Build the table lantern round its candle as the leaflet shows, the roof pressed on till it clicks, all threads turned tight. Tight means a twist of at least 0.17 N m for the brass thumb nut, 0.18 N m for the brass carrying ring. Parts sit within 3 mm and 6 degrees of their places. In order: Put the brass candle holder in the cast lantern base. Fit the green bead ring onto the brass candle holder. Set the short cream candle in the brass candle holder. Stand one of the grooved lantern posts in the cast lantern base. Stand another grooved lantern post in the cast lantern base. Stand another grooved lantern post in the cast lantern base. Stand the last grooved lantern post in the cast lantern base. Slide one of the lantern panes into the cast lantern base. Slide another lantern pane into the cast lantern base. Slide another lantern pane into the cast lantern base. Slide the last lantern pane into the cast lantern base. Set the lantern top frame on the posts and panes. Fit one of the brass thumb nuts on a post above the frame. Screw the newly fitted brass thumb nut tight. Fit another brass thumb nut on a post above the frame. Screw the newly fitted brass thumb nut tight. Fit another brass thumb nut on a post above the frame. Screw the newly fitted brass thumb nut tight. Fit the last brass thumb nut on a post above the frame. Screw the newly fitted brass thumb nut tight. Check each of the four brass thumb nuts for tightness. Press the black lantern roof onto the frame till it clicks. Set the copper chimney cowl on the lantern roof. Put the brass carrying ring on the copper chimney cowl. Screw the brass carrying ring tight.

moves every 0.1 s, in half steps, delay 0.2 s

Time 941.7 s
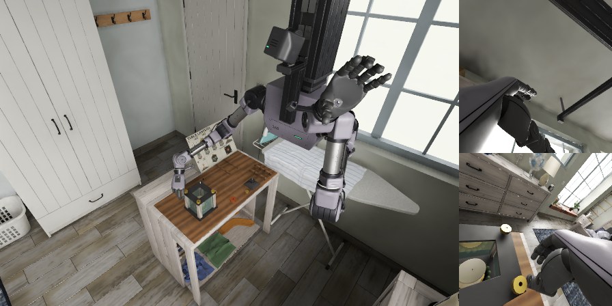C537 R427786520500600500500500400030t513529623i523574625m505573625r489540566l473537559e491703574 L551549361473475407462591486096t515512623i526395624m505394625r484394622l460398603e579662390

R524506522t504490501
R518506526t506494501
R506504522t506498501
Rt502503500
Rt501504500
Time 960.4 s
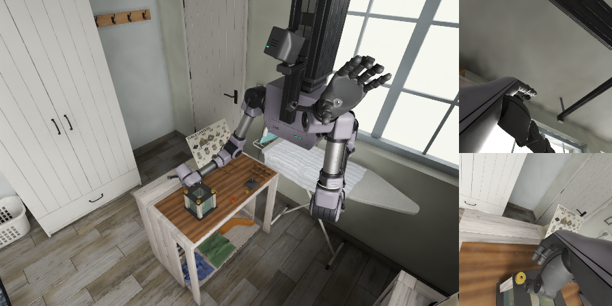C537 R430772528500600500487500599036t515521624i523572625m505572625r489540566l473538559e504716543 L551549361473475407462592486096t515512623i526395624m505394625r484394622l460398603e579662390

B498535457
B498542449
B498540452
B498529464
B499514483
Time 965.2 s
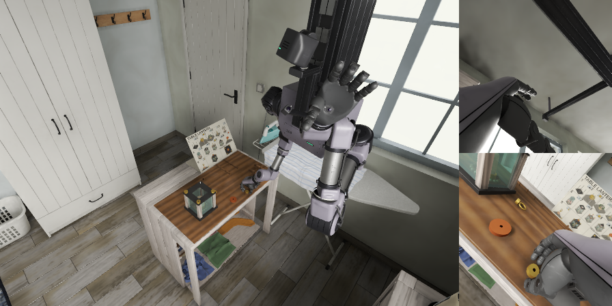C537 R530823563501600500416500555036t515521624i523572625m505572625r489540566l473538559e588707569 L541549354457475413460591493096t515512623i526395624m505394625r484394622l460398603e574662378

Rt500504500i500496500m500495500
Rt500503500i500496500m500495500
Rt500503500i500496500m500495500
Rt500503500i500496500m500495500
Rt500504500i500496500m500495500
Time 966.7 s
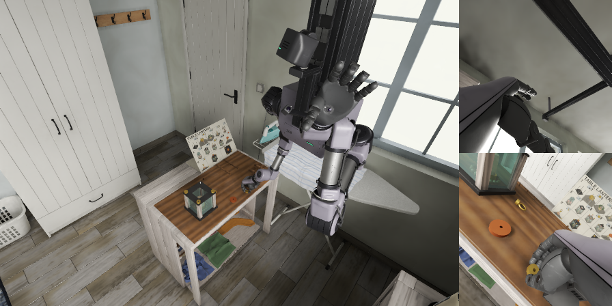C537 R530822563501600500416500555017t515529624i522561625m505561626r489540563l473538557e588707569 L541549354457475413460591493096t515512623i526395624m505394625r484394622l460398603e574662378

R464424495500488500500r500500497l500500498
R432422489500478502500t501515495i499493497m500491496l500500498
R406430484500468502500t501517495i499492497m500490496r500501497l500501498
R394440482500456500500t501514496i500494497m500492496l500501498
R392450482500444500500r500501498l500501498
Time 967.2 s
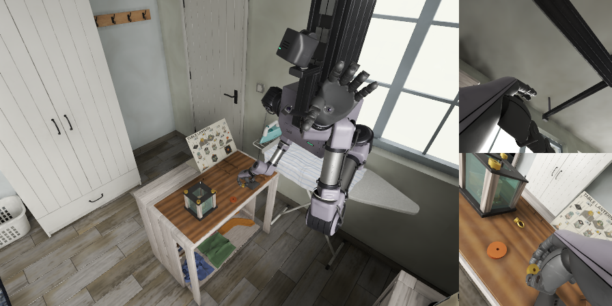C537 R520805561500600500411500545016t515529624i522560625m505561626r489540559l473538554e593700576 L541549354457475413460592493096t515512623i526395624m505394625r484394622l460398603e574662378

R390452482502432502500i500494498r500501498
R400456484502426502500t501516495i499493498m500491496r500501499l500501499
R410460486500420500500t502518495i499492498m500490496r500501499
R424466489500422500500t502520493i499491497m500489495l500501499
R440472491500430500500l500501499
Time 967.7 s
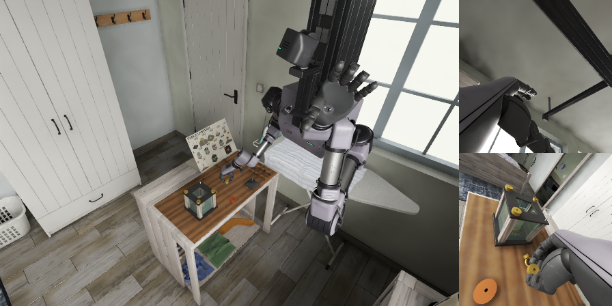C537 R492793556500600501401500489016t515529624i522560625m505561625r488542556l472539552e577698590 L541549354457475413460592493096t515512623i526395624m505394625r484394622l460398603e573662378

R448476491500432500500
R454480493500434500500
R456482493500434500500
R462484495500436498500
R464484495502436498500
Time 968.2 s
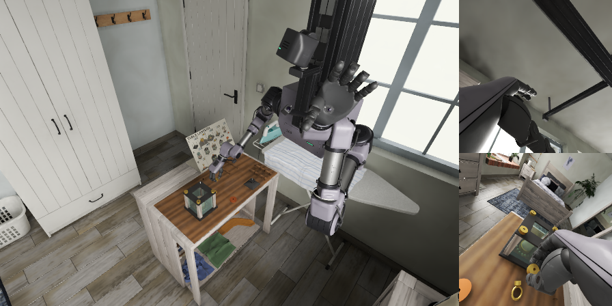C537 R477786554499600500427500431016t515530624i522560625m505561625r488543556l472540551e554691602 L541549354457475413460591493096t515512623i526395624m505394625r484394622l460398603e573662378

R464484495502436498500
R462482493500430498500
R458480493498422498500
R458480493498420496500
R460482493500420496500
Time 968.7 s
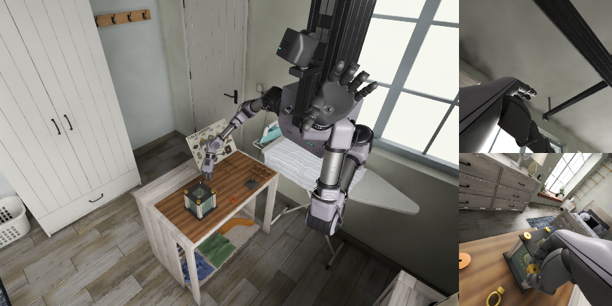C537 R467781552498600501481501402016t515530624i522560625m505561625r488543556l472540551e530683603 L541549354457475413460591493096t515512623i526395624m505394625r484394622l460398603e573662379

R458482493502420498500
R460486493502422498500
R462504495502428496500
R468520495502440496500
R484528492502462496500
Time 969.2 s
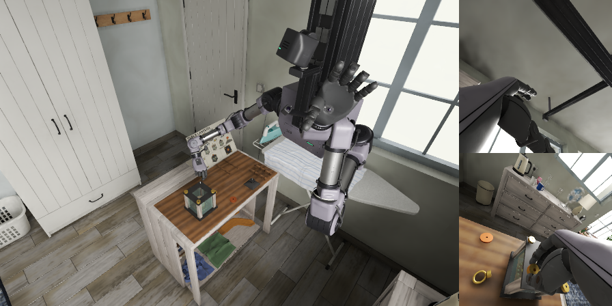C537 R455777550498600499550500414016t515530624i522560625m505561625r488543555l472540551e514693585 L541549354457475413460591493096t515512623i526395624m505394625r484394622l460398603e573662379

R498528496504484498500
hold
R504508500t500516496i499492498m500490496
Rt500513497i500494498m500491497
hold
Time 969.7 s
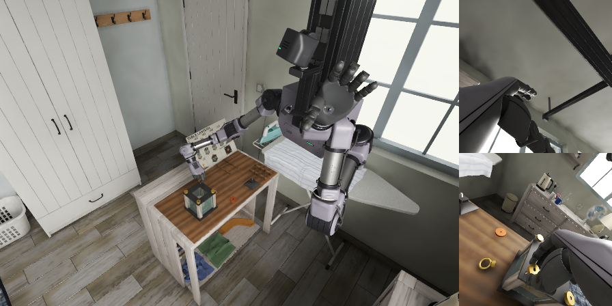C537 R452782549499600500569500428016t515530624i522560625m505561625r488543555l472540551e504699566 L541549354457475413460591493096t515512623i526395624m505394625r484394622l460398603e573662379

Rm500492496
hold
hold
R500504498
R500508498500500498500
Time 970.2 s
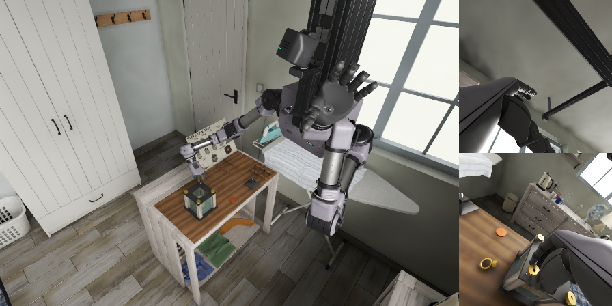C537 R452782550500600500569500428017t514529624i522559625m505561625r488543555l472540551e504699566 L541549354457475413460592493096t515512623i526395624m505394625r484394622l460398603e574662378

R500510498
R500512500
R500512500
R500510500
R500506500
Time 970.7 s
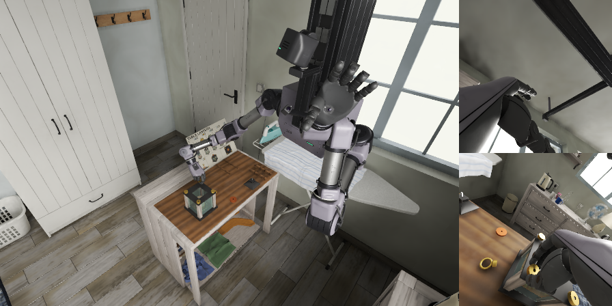C537 R452785549501600500569500427017t514529624i522559625m505561625r488543555l472540551e503699563 L541549354457475413460591493096t515512623i526395624m505394625r484394622l460398603e574662378

hold
hold
R500500498500528500500t502518495i500493498m500491497
R500502498500558500500t502520494i499492498m500490496
R500502500500584502500t502521493i499492497
R498502498500600502500m500489495
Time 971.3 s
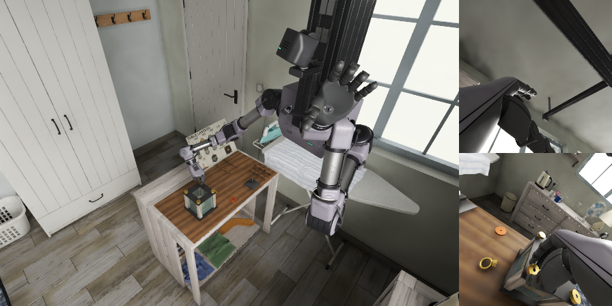C537 R452786549500600501563500422016t515529624i522560625m505561625r488543555l472540551e504699564 L541549354457475413460591493096t515512623i526395624m505394625r484394622l460398603e574662378

R500500498498604502500i499491496
R498500498498592502500i499491497
R500500498498558500500
hold
R498500498498504502500
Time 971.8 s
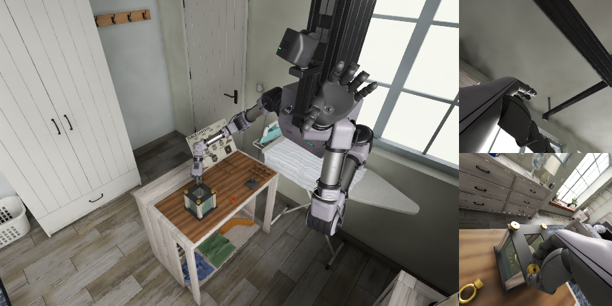C537 R452786549501600501486501401016t514530624i522560625m505561625r488543555l472540551e520696587 L541549354457475413460592493096t515512623i526395624m505394625r484394622l460398603e574662378

Rt502514496i500495498m500492497
Rt502515495
Rt503517495i500493498m500490496
Rt502514496i500495498m500492497
Rt500505499i500498499m500498499
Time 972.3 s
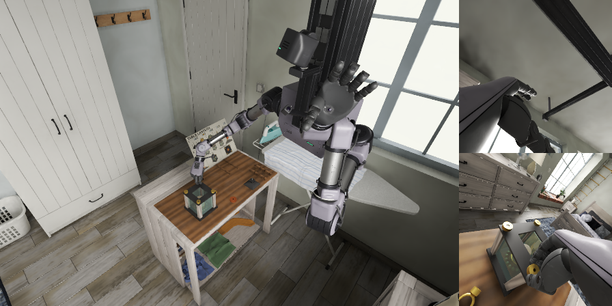C537 R452786549500600500477500403016t514529624i522560625m505561625r488543555l472540551e522695588 L541549354457475413460592493096t515512623i526395624m505394625r484394622l460398603e574662378

Rt499500500i500501500m500501500
Rt499499500m500501500
Ri500501500m500501500
Rt500499500i500501500m500501500
Rt500498500i500503500m500503500
Rt500494499i501508500m500508500r500499503l500499502
Rt500491499i501511500m500510500r500499505l500499504
Rt500495500i501509501r500499506l500499505
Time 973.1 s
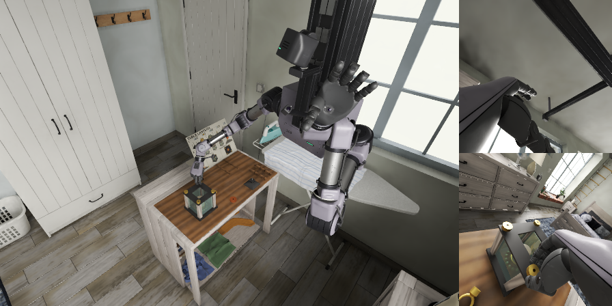C537 R452786549500600500477500403022t515526625i522562625m505563625r488543555l472540551e522695588 L541549354457475413460592493096t515512623i526395624m505394625r484394622l460398603e574662378

Rt500499500r500499506l500499505
Rr500499505l500499504
Rr500499504l500499504
hold
R500500498
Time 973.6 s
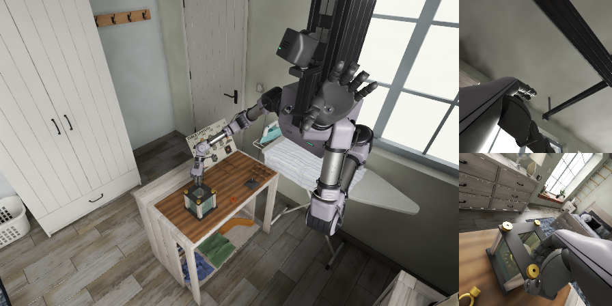C537 R452786549500600500477500403038t515520624i523573626m505573625r489541564l473538557e522695588 L541549354457475413460592493096t515512623i526395624m505394625r484394622l460398603e574662378

R498498498
R498496496
R498496496
R498498496
R498498494
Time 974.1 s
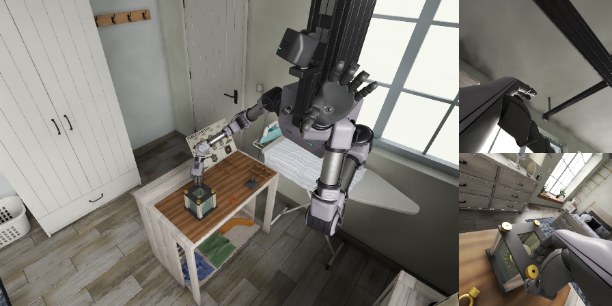C537 R451785548500600500477500403038t515520624i523573626m505573625r489540566l473538559e522695588 L541549354457475413460591493096t515512623i526395624m505394625r484394622l460398603e574662378

R498498490
R506500486
R514500480t501501501
R516500476
R507500472t502506500
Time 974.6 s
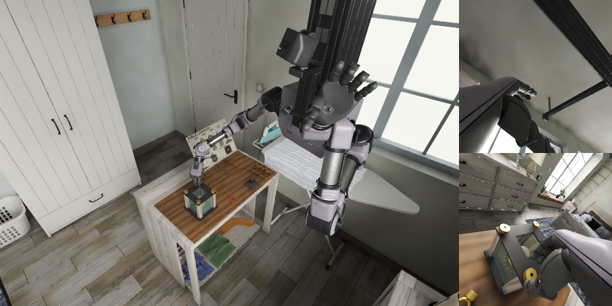C537 R451785546500600500477500403041t514517624i523573626m505573625r489540566l473538559e522696588 L541549354457475413460591493096t515512623i526395624m505394625r484394622l460398603e573662378

R495500472
R485500472t501509499
R478500480t499510499
R470498491t497508499
R468498505t495505499
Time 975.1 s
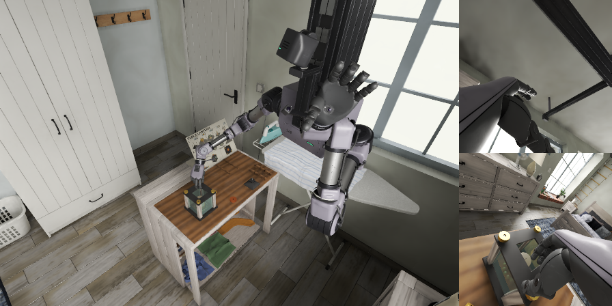C537 R453785540501600500477500403041t518517625i523573626m505573625r489540566l473538559e524699585 L541549354457475413460592493096t515512623i526395624m505394625r484394622l460398603e574662378

R476500514t495500500
R486500520t499496500
R492500526t500494501
R502500526t501493501
R514502524t501491501
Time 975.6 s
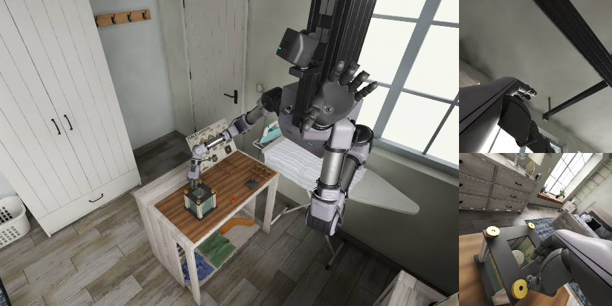C537 R447785541500600500477500403031t514527624i523573626m505573625r489540566l473538559e519699582 L541549354457475413460591493096t515512623i526395624m505394625r484394622l460398603e573662378

R526504520t501490501
R530504509t503489501
R534504497t505492501
R528502485t505497501
R516500478t503501500
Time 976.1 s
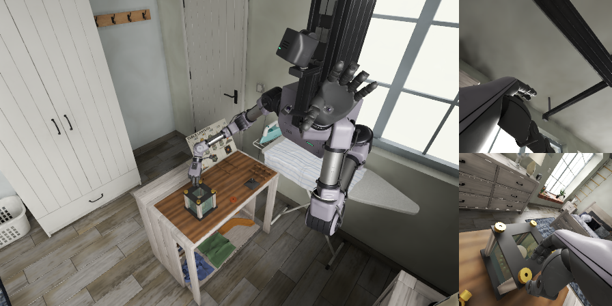C537 R449785546500600500477500403041t511517624i523573626m505573625r489540566l473538559e521697586 L541549354457475413460591493096t515512623i526395624m505394625r484394622l460398603e573662378

R506500476t502503500
R496500476t499505500
R488500476t498507500
R478500482500500500500t497509499
R470498491t496509499
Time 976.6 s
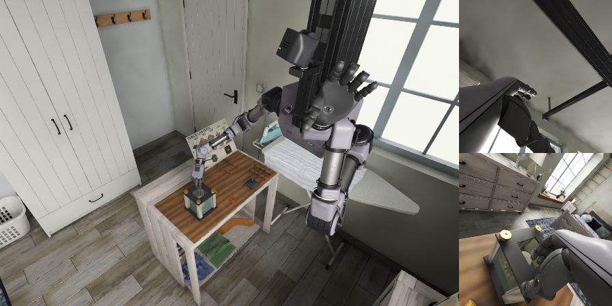C537 R453785542500600500477500403045t518513625i523573626m505573625r489540566l473538559e524698586 L541549354457475413460592493096t515512623i526395624m505394625r484394622l460398603e574662378

R468498503t493509499
R468498513t492506499
R482500524t493500500
R494500526t497498500
R503500528t497494501
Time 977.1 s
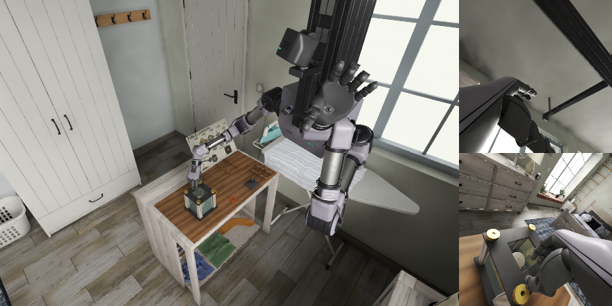C537 R447785540500600500476500403033t515525624i523573626m505573625r489540566l473538559e520700581 L541549354457475413460591493096t515512623i526395624m505394625r484394622l460398603e573662378

R512502526t500493501
R522502516t501493501
R528502507t503492501
R532504497t505494501
R528504485t507497500
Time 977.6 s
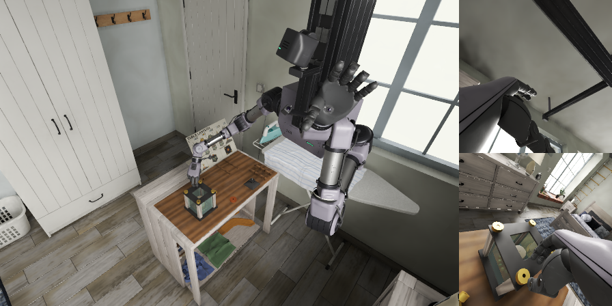C537 R448785545500600500477500403034t509524624i523573626m505573625r489540566l473538559e520697585 L541549354457475413460591493096t515512623i526395624m505394625r484394622l460398603e574662378

R518502476t507501500
R507500472t505504500
R496498474t502505500
R488500474t501508500
R480500482t499509499
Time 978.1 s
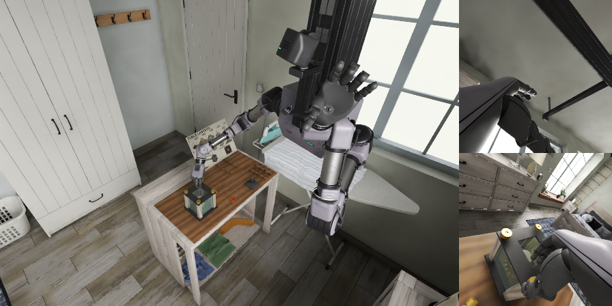C537 R453786543500600500477500403045t517513625i523573626m505573625r489540566l473538559e524698587 L541549354457475413460592493096t515512623i526395624m505394625r484394622l460398603e574662378

R472498491t497509499
R470498503t495507499
R472498513t493502500
R482500524t494498500
R492500526t496496500
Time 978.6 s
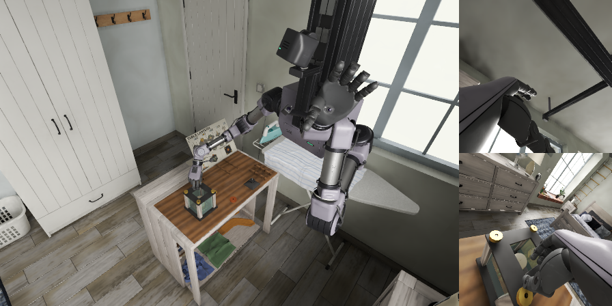C537 R449786539500600500476500403033t519525624i523573626m505573625r489540566l473538559e521700582 L541549354457475413460591493096t515512623i526395624m505394625r484394622l460398603e574662378

R505502528t497493501
R514502526t498491501
R524502520t500490502
R528502511t502490502
R526506514t505492501
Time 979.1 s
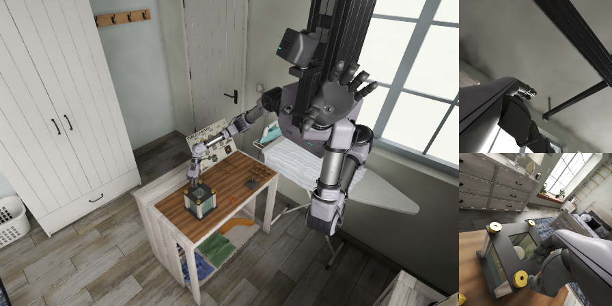C537 R447785545500600500477500403031t511527623i523573626m505573625r489540566l473538559e519698584 L541549354457475413460591493096t515512623i526395624m505394625r484394622l460398603e574662378

R516506518t506496501
R506502516t503501500
Rt501504500
hold
hold
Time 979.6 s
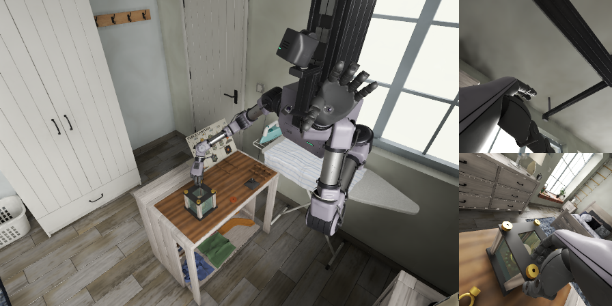C537 R451786549500600500477500403042t515516625i523573626m505573625r489540566l473538559e522696588 L541549354457475413460592493096t515512623i526395624m505394625r484394622l460398603e574662378

hold
R498500490
R496498482
R504498478
R514498478
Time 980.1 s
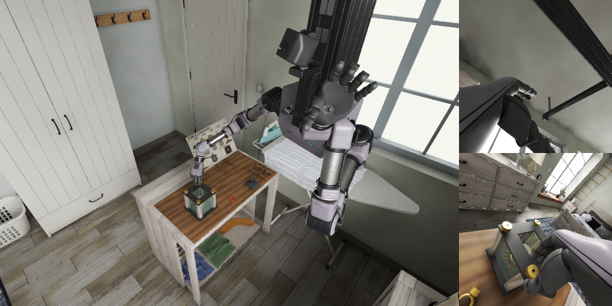C537 R451786548500600500477500403038t515520625i523573626m505573625r489540566l473538559e522696588 L541549354457475413460591493096t515512623i526395624m505394625r484394622l460398603e574662378

R514500474
R507500472t501505499
R495500472t501507499
R486500474t500509499
R476498480t499510499
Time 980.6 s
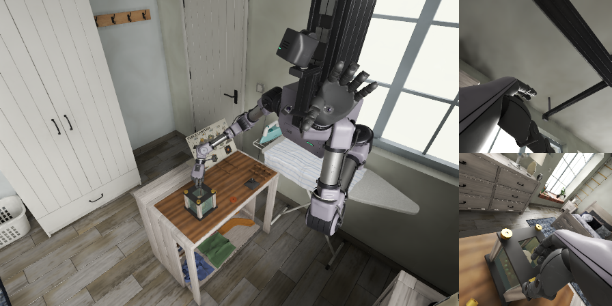C537 R454786542501600500477501403043t516515625i523573626m505573625r489540566l473538559e524698587 L541549354457475413460592493096t515512623i526395624m505394625r484394622l460398603e573662378

R470498491
R468498505t495505499
R476500514t495500500
R484500522t498497500
R492500526t499495501
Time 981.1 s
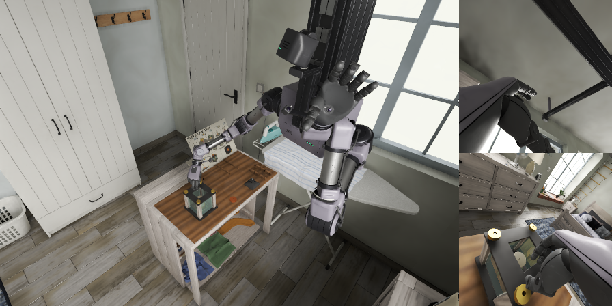C537 R448786540500600500476500403031t516527623i523573626m505573625r489540566l473538559e521700581 L541549354457475413460591493096t515512623i526395624m505394625r484394622l460398603e574662378

R504500526t500493501
R516502524t500492501
R524502518t501490501
R530504509t503490501
R532504497t505493501
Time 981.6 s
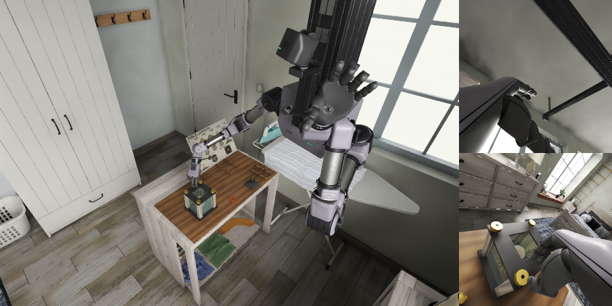C537 R447785545500600500477500403033t511525623i523573626m505573625r489540566l473538559e519698583 L541549354457475413460591493096t515512623i526395624m505394625r484394622l460398603e574662378

R528502485t506498501
R516500478t504501500
R506500474t503503500
R496500474t501504500
R488500476t500506500
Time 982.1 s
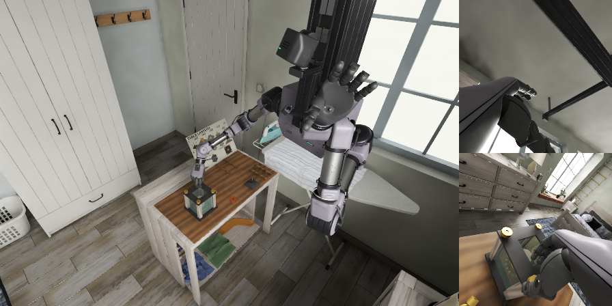C537 R453786543500600500477500403043t517515625i523573626m505573625r489540566l473538559e524697587 L541549354457475413460592493096t515512623i526395624m505394625r484394622l460398603e574662378

R478500482t499508500
R472500491t497509499
R470498503
R472498515t493503499
R480500524t493499500
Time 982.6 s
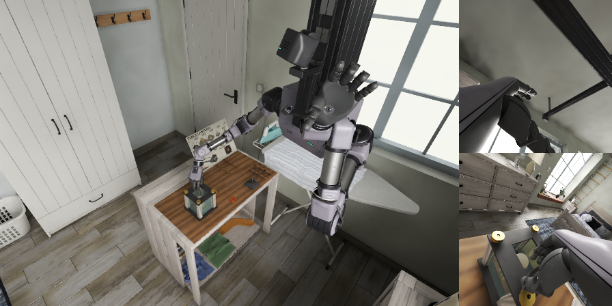C537 R450786539501600500476500403035t521523624i523573626m505573625r489540566l473538559e522700582 L541549354457475413460592493096t515512623i526395624m505394625r484394622l460398603e574662378

R491500530t494496501
R505500530t496493501
R515502528t498492501
R522502518t501492501
R528504513t503492501
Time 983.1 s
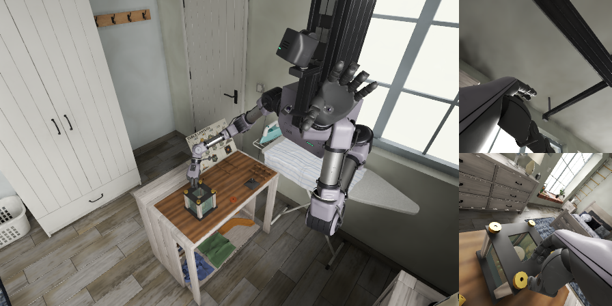C537 R447786544500600500477500403032t511526624i523573626m505573625r489540566l473538559e519699582 L541549354457475413460591493096t515512623i526395624m505394625r484394622l460398603e573662378

R526506514t505494501
R516506518t506498501
R504502516t503501500
Rt501503500
hold
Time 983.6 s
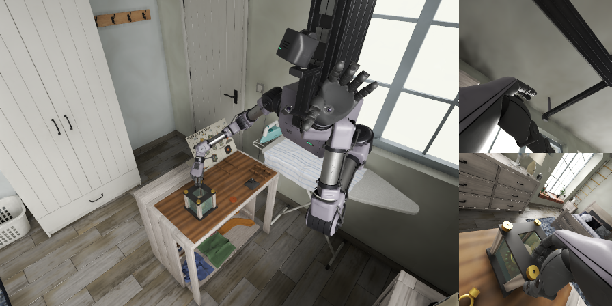C537 R452787549500600500477500403041t514517625i523573626m505573625r489540566l473538559e522696587 L541549354457475413460592493096t515512623i526395624m505394625r484394622l460398603e574662378

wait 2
Rt500503500i500497500m500498500
R502498500500498500500i500498500m500499500
Rt501510498i500495499m500496499r500500499l500500499
R500500500500494500500t500503500i500499500m500498500r500500501l500499500
R500500500500474500500t500507498i500496499m500497499r500500499l500500499
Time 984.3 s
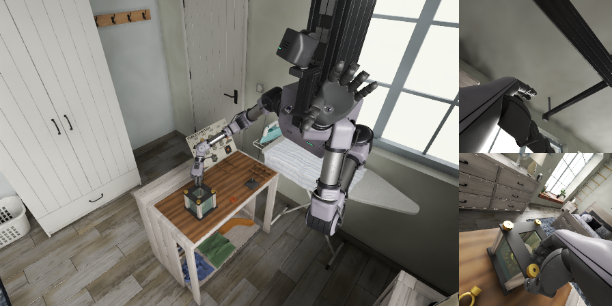C537 R452786549500600500477500403035t515522625i523571626m505572625r489540566l473538559e522696588 L541549354457475413460591493096t515512623i526395624m505394625r484394622l460398603e574662378

R500500500500454500500t500497500i500501500m500500501r500500501l500500501
R498500500500438500500t500498500
R500500500500434498500t500496501
R500498500500456498500
hold
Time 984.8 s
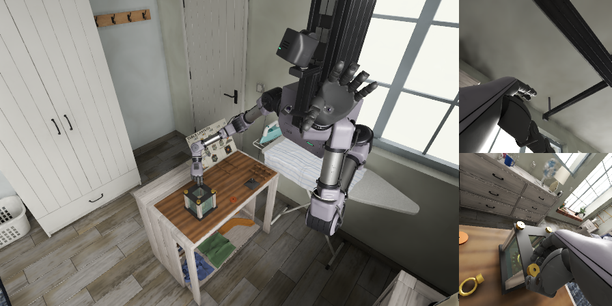C537 R452787549500600500513500401030t515525624i523570625m505570625r489540566l473538560e516697582 L541549354457475413460591493096t515512623i526395624m505394625r484394622l460398603e573662378

hold
R500500500500500500500
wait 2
R498500502t500502500i500499500m500498500
R498500502502502500500t500505500i500496500m500494500
Rt500505500
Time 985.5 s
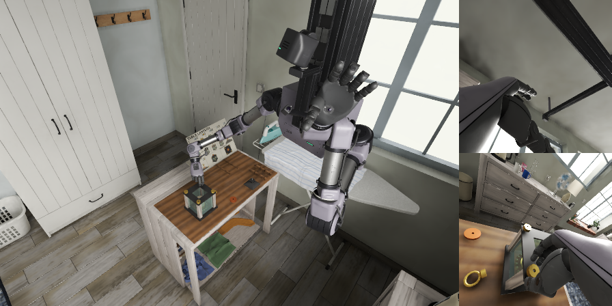C537 R452786549500600500526500404032t515523624i523570625m505570626r489540566l473538560e512699576 L541549354457475413460592493096t515512623i526395624m505394625r484394622l460398603e574662378

R500502500500502500500t500505500i500496500m500494500
R498500500500502500500t500502500i500496500m500494500
R500500500500508500500t500499500i500496500m500494500
R500500500500530502500i500496500m500499499
R500500500500556502500i500496500
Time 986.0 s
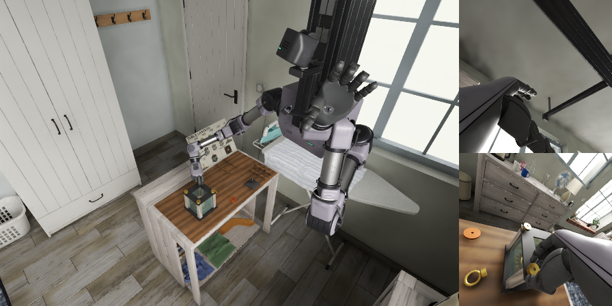C537 R452787549500600500525500403021t515528625i522565625m505563626r489540566l473538560e512698576 L541549354457475413460592493096t515512623i526395624m505394625r484394622l460398603e574662378

R500502502500580500500t500502500i500499500m500498499
R498502502500594500500t500508498i500498499m500493498r500500499l500500499
R500500502500594502500t501514496i500495498m500490497r500500497l500500497
R500500500500582502500t501517495i499492497m500489496
R500500500500578502500r500500497
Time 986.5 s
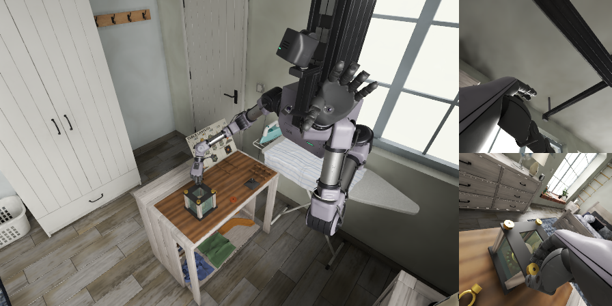C537 R451787549501600501470501405019t515528624i522563625m505562626r489540566l473538560e523696588 L541549354457475413460592493096t515512623i526395624m505394625r484394622l460398603e574662378

R498500500500578504500r500500497l500500498
R498498500500578504500l500500498
R498498498500576502500r500500497l500500498
R498500498500582502500r500500497l500500498
R498498500500590502500
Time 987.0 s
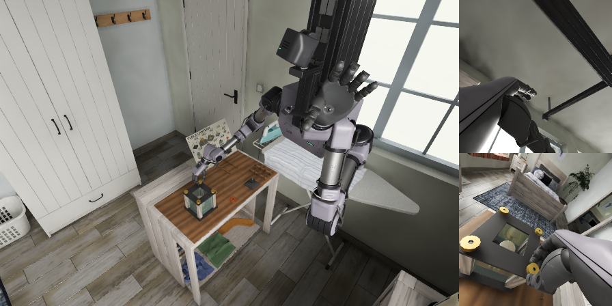C537 R451787549501600501414501448016t515530624i522562625m505561626r489540561l473538556e539702588 L541549354457475413460592493096t515512623i526395624m505394625r484394622l460398603e574662378

R498498500502600502500t502516495r500501497l500501498
R496500500502608502500
R496498500502612502500
R498498502502616502500t503516495r500501499l500501498
R498498502502616502500
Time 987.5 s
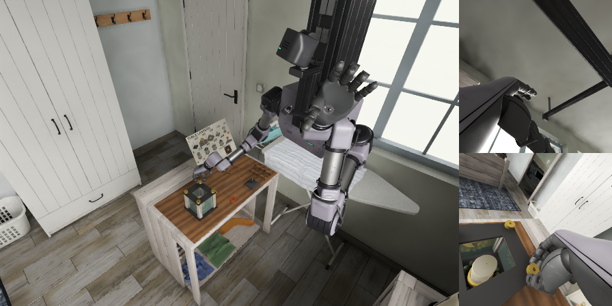C537 R451787549501600500404501528016t515529624i522561625m505561626r488541557l473539553e546712574 L541549354457475413460592493096t515512623i526395624m505394625r484394622l460398603e574662378

R498498502502616500500
R496498500502610500500
R498498500504602498500
R498496500502578498500
R498496500502540500500
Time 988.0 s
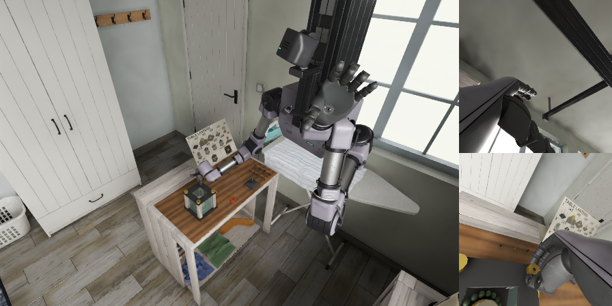C537 R451787550499600499475501597016t515529624i522561624m505560626r488542556l472539551e533717551 L541549354457475413460591493096t515512623i526395624m505394625r484394622l460398603e573662378

hold
hold
Rt502513496i500495498m500492496r500501500l500501500
R496498500t501505499i500498500m500497499
R496498500500498500500t500499500i500501500m500501500r500499500l500499500
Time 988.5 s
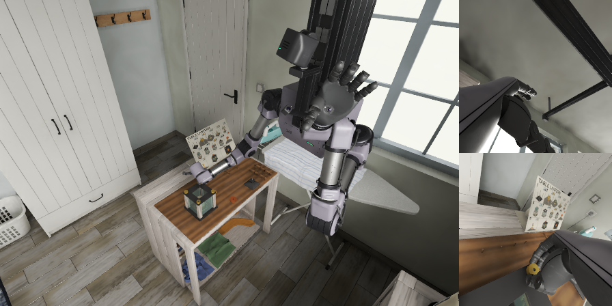C537 R451787550500600500510500599016t515529624i522561625m505560626r488542556l472539551e525716545 L541549354457475413460592493096t515512623i526395624m505394625r484394622l460398603e573662378

R496498500500492500500r500499500l500499500
R498498500500470500500t500499500i500501500
R500500500500444500500i500501500m500500499
R502502500500416498500t500497500i500503500m500502499
R500502498500398498500t500494500i501506500m500507499r500499502l500500502
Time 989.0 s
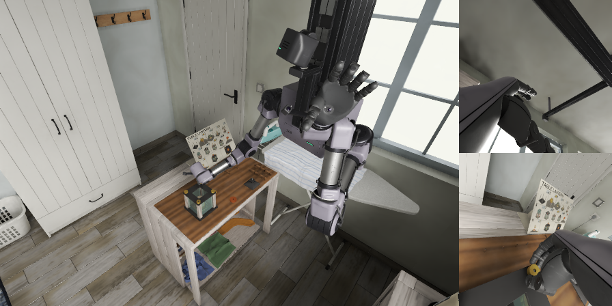C537 R450786550500600500501500600020t515527624i522562625m505563626r488542556l472539551e526716546 L541549354457475413460591493096t515512623i526395624m505394625r484394622l460398603e574662378

R502500500500390500500t500494500m500508500r500499505l500499505
R502500500498386500500t500497500i500504501r500499505l501498505
R502500500498384500500t500501500i500502500m500502500r500499506l500499505
R502500498498386500500r500499505l500500504
R504500498498390500500t500502500i500501500l500500503
